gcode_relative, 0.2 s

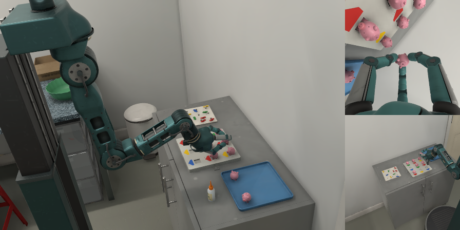R 531 101 103, 83 37 -42, 35 25 90, 26, tips 0 -21 152, 20 11 152, -18 10 152. Base. Camera 251 -992 943, 7 84 -53, 98 -15 -11

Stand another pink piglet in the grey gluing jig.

G91 G1 X-19.9 Y36.5 Z-0.4 A12.0 B10.3 C-8.4 S11.2
